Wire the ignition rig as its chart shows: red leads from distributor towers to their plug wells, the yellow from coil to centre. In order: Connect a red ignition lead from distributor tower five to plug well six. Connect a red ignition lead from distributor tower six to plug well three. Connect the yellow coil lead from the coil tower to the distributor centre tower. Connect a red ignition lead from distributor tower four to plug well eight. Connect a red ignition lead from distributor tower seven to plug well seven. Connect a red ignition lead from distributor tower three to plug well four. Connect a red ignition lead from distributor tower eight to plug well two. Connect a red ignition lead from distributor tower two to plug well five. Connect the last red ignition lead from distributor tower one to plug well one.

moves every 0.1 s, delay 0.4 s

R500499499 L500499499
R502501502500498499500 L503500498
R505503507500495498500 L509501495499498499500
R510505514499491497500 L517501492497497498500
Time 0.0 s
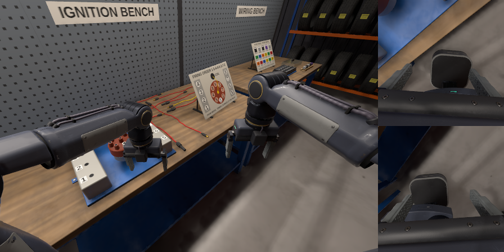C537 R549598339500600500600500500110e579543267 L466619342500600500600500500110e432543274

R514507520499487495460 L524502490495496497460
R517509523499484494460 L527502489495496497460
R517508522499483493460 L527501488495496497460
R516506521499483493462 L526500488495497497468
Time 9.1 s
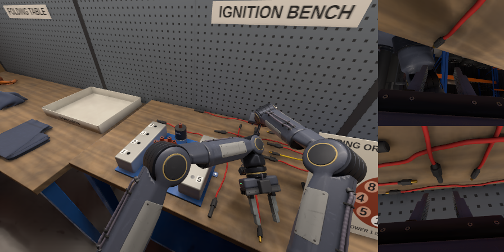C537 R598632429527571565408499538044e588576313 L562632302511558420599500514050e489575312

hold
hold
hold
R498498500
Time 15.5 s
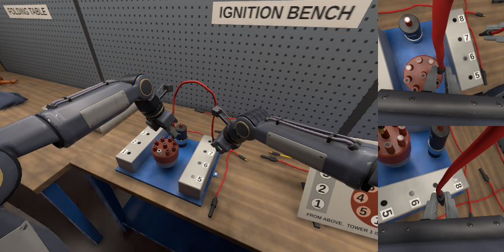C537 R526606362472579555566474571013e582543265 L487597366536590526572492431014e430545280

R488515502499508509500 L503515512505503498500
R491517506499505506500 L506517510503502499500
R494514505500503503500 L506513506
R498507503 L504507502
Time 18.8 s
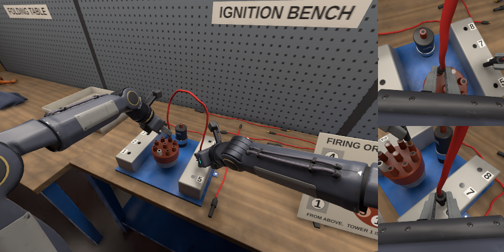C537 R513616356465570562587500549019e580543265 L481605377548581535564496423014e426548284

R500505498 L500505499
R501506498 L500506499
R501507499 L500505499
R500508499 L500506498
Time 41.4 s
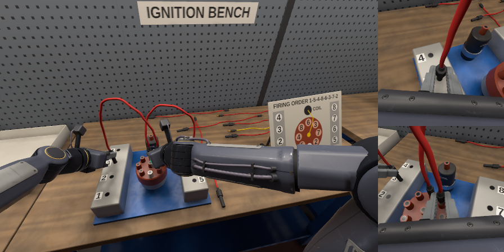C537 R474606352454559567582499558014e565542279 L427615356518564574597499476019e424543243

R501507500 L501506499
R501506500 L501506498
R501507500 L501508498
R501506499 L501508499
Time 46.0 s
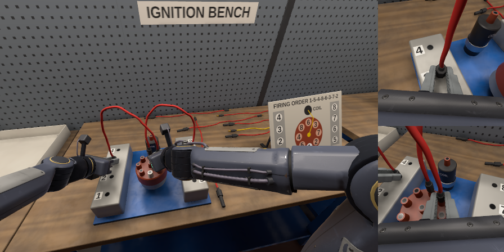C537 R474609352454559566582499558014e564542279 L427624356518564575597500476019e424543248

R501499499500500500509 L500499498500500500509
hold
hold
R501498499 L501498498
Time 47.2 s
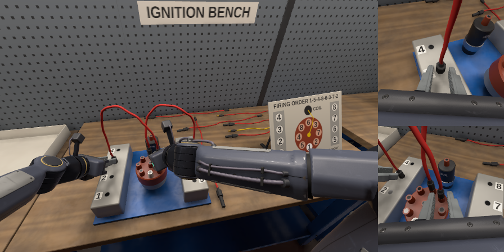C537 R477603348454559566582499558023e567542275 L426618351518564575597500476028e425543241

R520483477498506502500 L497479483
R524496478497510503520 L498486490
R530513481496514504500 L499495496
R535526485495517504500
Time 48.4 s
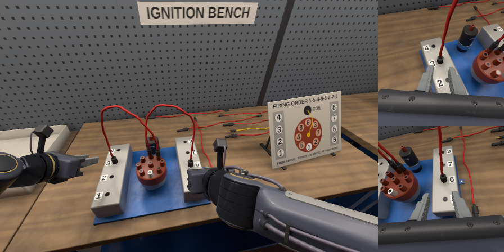C537 R512605330478564573597514518043e587544245 L423601338518564574597500476028e432547220

R550500524494518503500 L500499500
R547499525495517503500
R538499520496514502500
R527498514497509501500
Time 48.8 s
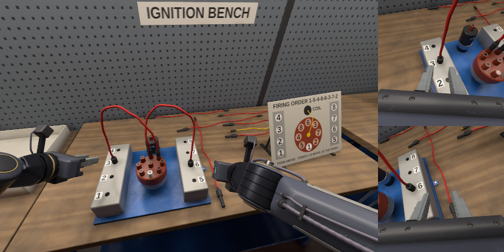C537 R536608338495571571597520487043e587546238 L423601338518564575597500476028e432547220

R513499507498505501500
hold
hold
R500499499
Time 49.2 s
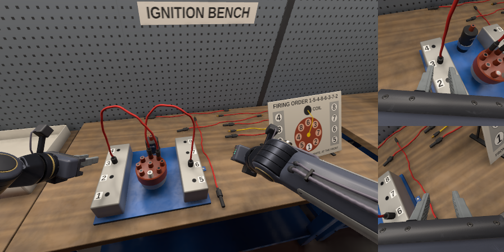C537 R551608346505575566592521468043e585545241 L423601338518564574597500476028e432547220

hold
hold
L500500500
R499499500 L500500501
hold
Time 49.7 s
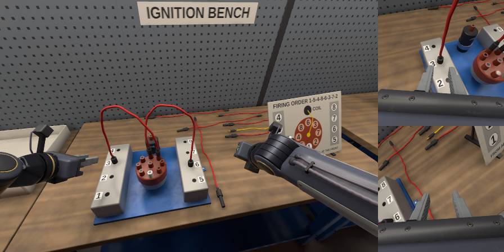C537 R553608347507576565591522465043e585544242 L423601338518564574597500476028e432547220

L500500500
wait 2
B500499504
B500494516
B501488533
B502482549
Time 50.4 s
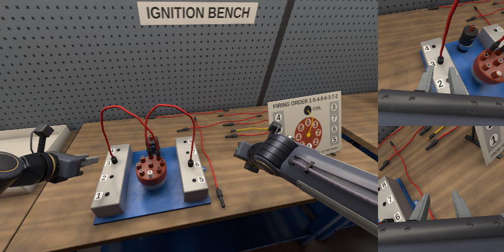C537 R553608347507576565591522466043e585544242 L422601338518564575597500476028e432547221

B502478562
B502475568
B502474570
B503476566
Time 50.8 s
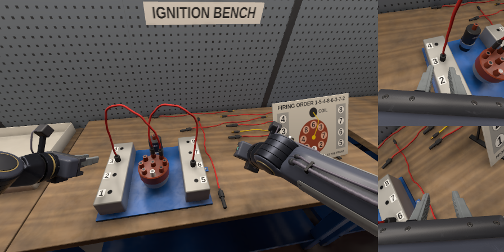C537 R553608347507576565591522466043e585544242 L423601338518564574597500476028e432547221

B502480556
B501485542
B500491525
hold
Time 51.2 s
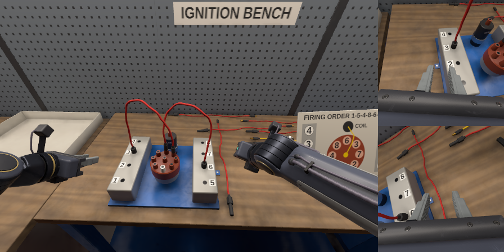C536 R553608347507576565591522465043e585544242 L422601338518564575597500476028e432547221

hold
hold
hold
hold
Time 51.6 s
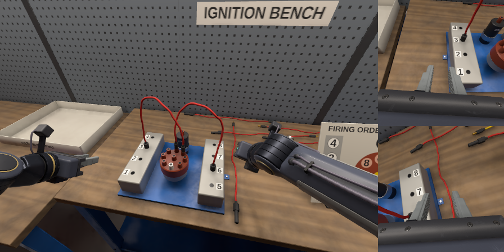C537 R552608347507576565591522465043e584544242 L422601338518564575597500476028e431547221

R508500505499503500500
R517500511498506501500
R528501520497511502500
R537502526496515503500
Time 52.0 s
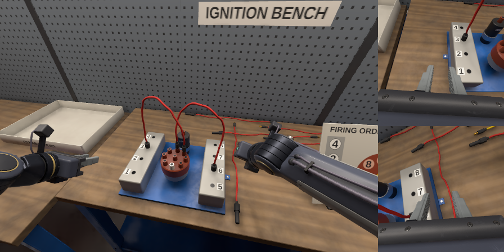C537 R553608347507576565591522466043e585544242 L422601338518564574597500476028e432547221

R541504530495517503500
R541505531494518503500
R537507530494517503500
R536508530494517503500
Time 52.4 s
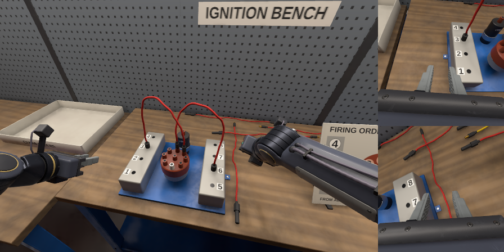C537 R561608353512578562586522455043e584543246 L422601338518564575597500476028e432547221

R536509530494518502500
R535510530495518502500
R534510530495518502500
R534511530495518503500
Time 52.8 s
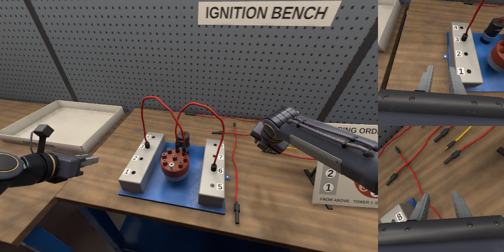C537 R577611366523584550571521433043e581543261 L422601338518564575597500476028e432547221

R533511529495517502500
R533511528494517502500
R532512528494518502500
R531513526495518502500
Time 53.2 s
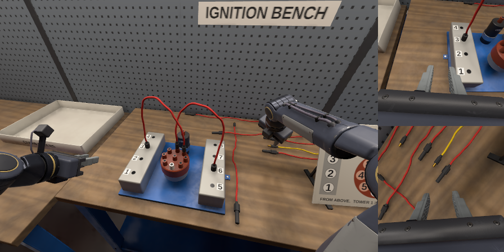C537 R592615379531589535550516415043e579546280 L422601338518564575597500476028e432547220

R528514523495518502500
R525517519495518501500
R518522514496516501500
R513524509496514501500
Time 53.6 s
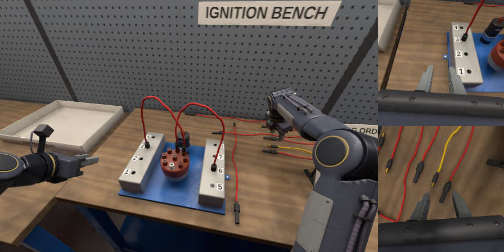C537 R605621391534592518526509404043e578557301 L422601338518564574597500476028e432547220

R507521504497509500500
R503516501499505500500
R501507499
R500502499
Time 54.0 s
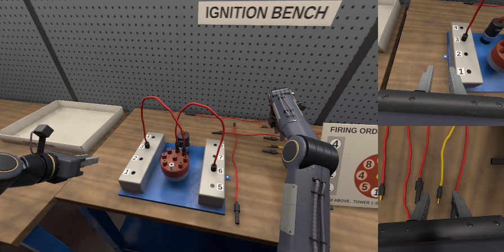C537 R614629399534594503502502400043e577577319 L422601338518564574597500476028e432547220

hold
hold
hold
hold
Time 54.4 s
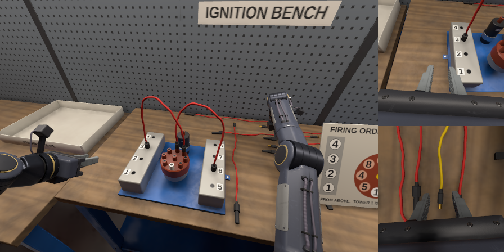C537 R616635399534594498495500400043e577586325 L422601338518564574597500476028e432547220

hold
R499499499
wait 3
R500504500500501500494
R500510500
R500517500500501500500
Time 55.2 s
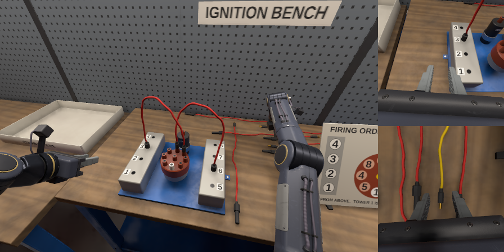C537 R615635400534594499495500400043e577586324 L422601338518564574597500476028e432547220

R501519500500502500500
R500520500
R500519499
R500513499
R500506499
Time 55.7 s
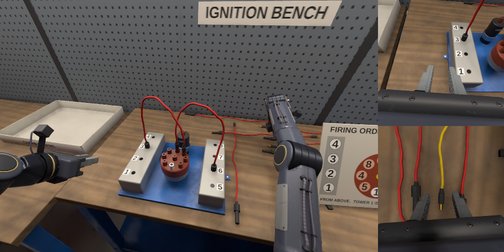C537 R615639400534594498494500400037e577587325 L422601338518564574597500476028e432547220

hold
R500500499
hold
R500499499500500500463
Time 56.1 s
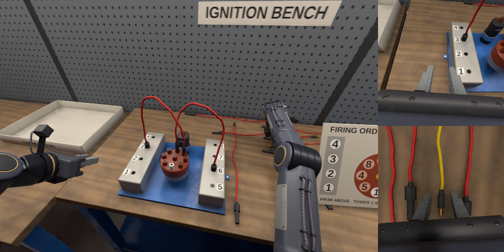C537 R616647400534594497493500400037e578588325 L422601338518564574597500476028e432547220

hold
hold
hold
hold
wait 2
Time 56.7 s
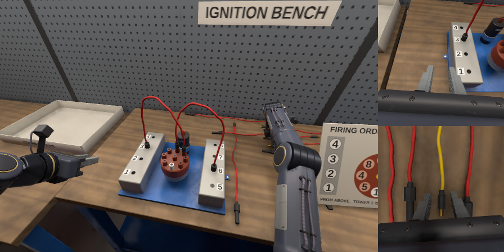C537 R616647400534594497493500400037e578588326 L422601338518564574597500476028e432547220

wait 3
R500493499
R499484499501499500500
R497471500502496499500
R494461502503492499500
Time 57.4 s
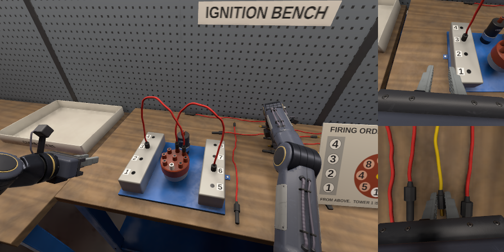C537 R616647400534594497493500400014e578588326 L422601338518564574597500476028e432547220

R489453505505488499500
R484450507506485499500
R479449506506483498500
R475449506506482498500
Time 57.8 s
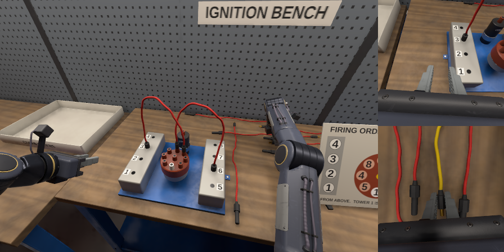C537 R615639401535594500496502400014e577586324 L422601338518564574597500476028e432547220

R473449504505482498500
R472449502504482499500
R471450498504483498500
R470451495504483498500
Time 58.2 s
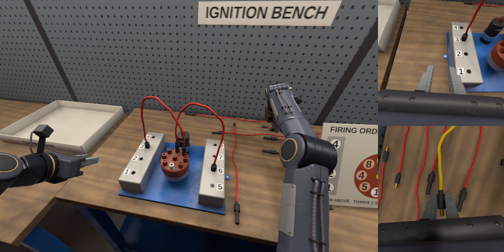C537 R608619404535593515518509402014e575574319 L422601338518564574597500476028e432547220

R469451491504483498500
R470454487503483498500
R470455483503483497500
R470456479503482497500e501480473
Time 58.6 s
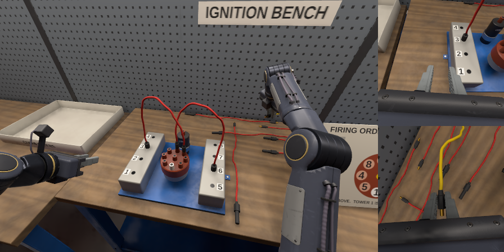C537 R596598404531590530543515411014e571565312 L422601338518564574597500476028e432547220

R471461473503482497500
R473466468502482497500
R476474463502482496500
R479483459502481496500
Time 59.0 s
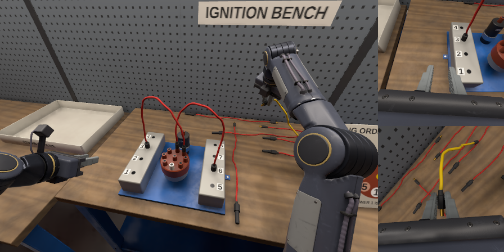C537 R583579399526588541564516425014e569556302 L422601338518564574597500476028e432547220

R485494454501481496500
R490503452500482496500
R494513449500482496500
R499520449500483496500
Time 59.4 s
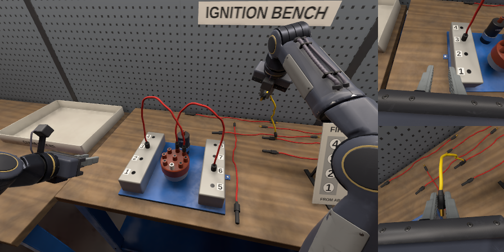C537 R572567385518585550582515445014e572547287 L423601338518564574597500476028e432547220

R502525450500484497500
R505529452499485496500
R508532454498486496500
R510534455497487496500
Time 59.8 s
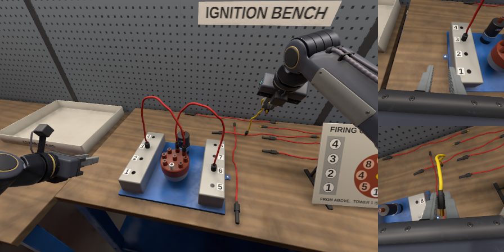C537 R569570365510583555595510469014e580542263 L422601338518564574597500476028e432547221

R512536457497487497500
R514537460497488497500
R515540464496489497500
R516543466495491497500
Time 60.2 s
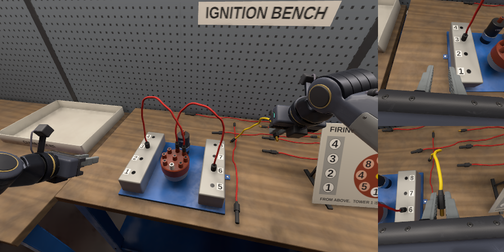C537 R571582346502583555599504490014e585544241 L422601338518564574597500476028e432547221

R516545470495493498500
R516547473495494498500
R515548476495496499500
R515550478494498499500
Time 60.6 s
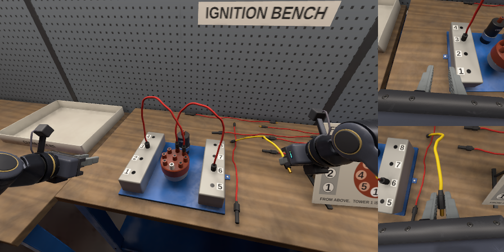C536 R578601328497586551600499508014e586551221 L422601338518564574597500476028e432547221

R514551479493500500500
R512551479492501500500
R510547478493503500500
R507542478494503500500
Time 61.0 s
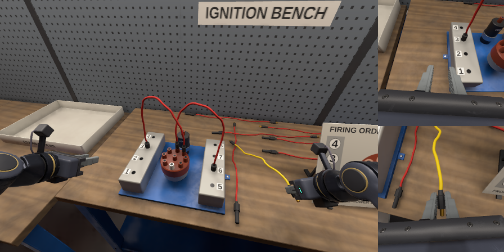C536 R584618319495589545599498514014e586553216 L422601338518564574597500476028e432547221

R504530483497502500500
R502520488
R501509494
R500502498
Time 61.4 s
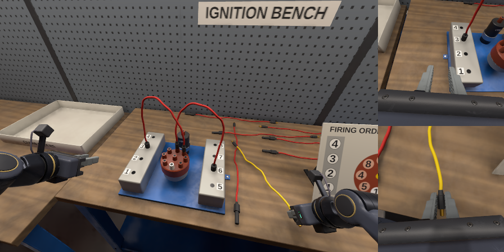C537 R588639310496593536599500512014e584551219 L422601338518564574597500476028e432547221

hold
hold
hold
hold
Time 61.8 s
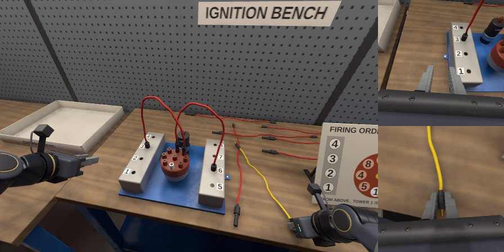C536 R589647306496594534599500511014e583549221 L422601338518564575597500476028e432547221

R501500501
hold
hold
hold
R500500499500500500520
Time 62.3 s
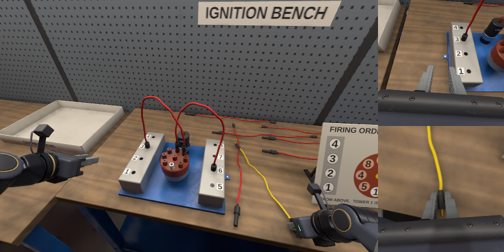C537 R589647306496594534599500511014e583549221 L422601338518564575597500476028e432547221

hold
hold
hold
hold
hold
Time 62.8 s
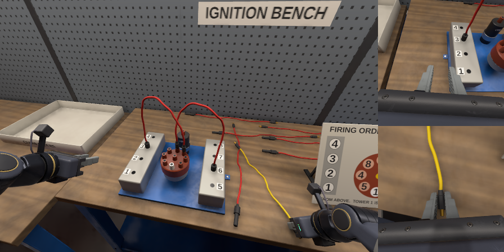C537 R589647307496594534599500511014e584549221 L422601338518564575597500476028e432547221

R500499500
R500493500
R500485500 L501500500
R499476500499502500500e501508484 L506501498499499499500
R498470501499505501500 L513502496498498497500
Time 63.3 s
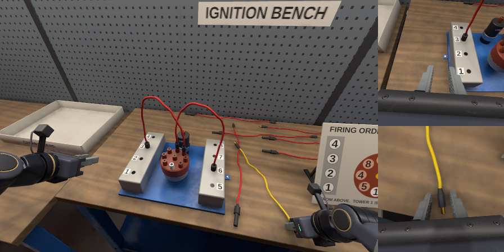C536 R589647307496594534599500511034e583549221 L422601338518564575597500476028e432547221

R496471503499510503500 L525504493497497494500
R494474506499514504500 L536505490495495491500
R491480509498516505500 L541505488492494490500
R489484511498517506517 L542504486491494490526
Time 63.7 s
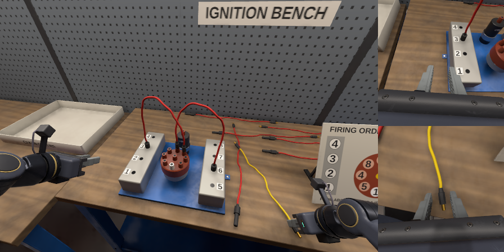C536 R589639307497594534600500509034e583551217 L424601338518565574597499477028e432547221

R487488513498518507500 L540503484490495491500
R486489516498518507500 L540502482490496491500
R485491517498517508500 L539500482489497491500
R485491519499517508500 L539499481489497491500
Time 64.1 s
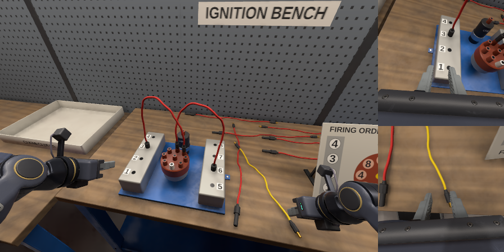C536 R586629309498595532599506489034e582552215 L439603334521568570598485485028e436547218

R486491521499517508500 L541497480488497492500
R487492521499517508500 L542496479488497492500e510500496
R488493523499517509500 L544495479488498493500e509500498
R489493523499517509500 L544495478488498493500e506499500
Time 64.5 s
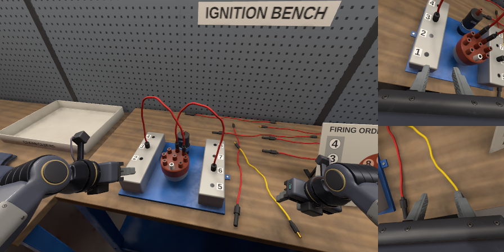C537 R580625317496595530591517461051e581547224 L457604326527576560595470496054e442548213

R489493524499517509500 L545495478487499493500e503498503
R490492524499517509500 L544495479487499493500
R491493524499517510500 L546496479486499493500
R492493524499516510500 L544497480487499493500
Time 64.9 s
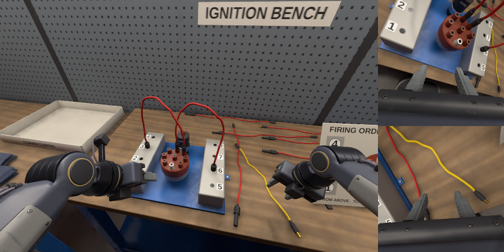C536 R575622325492595530578525442051e581545231 L473603318531581549592462505054e445548212

R492493523500516509500 L544498481487499493500
R493493523500516509500 L543499482486499494500e502492519
R494493522499516510500 L542501483486499494500e504490523
R494493522499516510500 L541503485486499495500e504490525
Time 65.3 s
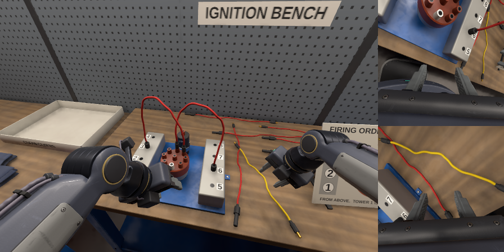C537 R571619335486594530557532424051e582543241 L492601309538586534588455515054e446547214

R495493522499516510500 L540505486486499495500e506490528
R495494522499516510500 L540506488486499494500e513491527
R496494521499516511500 L539508490486500494500e523493524
R497494520499515510500 L538510492486500495500e531496521
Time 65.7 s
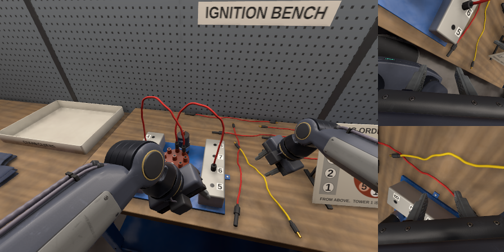C537 R568616345481593532533537413051e582543249 L510602302544588518584453526054e447544222

R498495521499515510500 L538512494486499496500e537498520
R497496522499516511500 L538513496485499496500
R498498524499516511500 L539513498485499496500
R498499525499515511500 L539513499485499497500
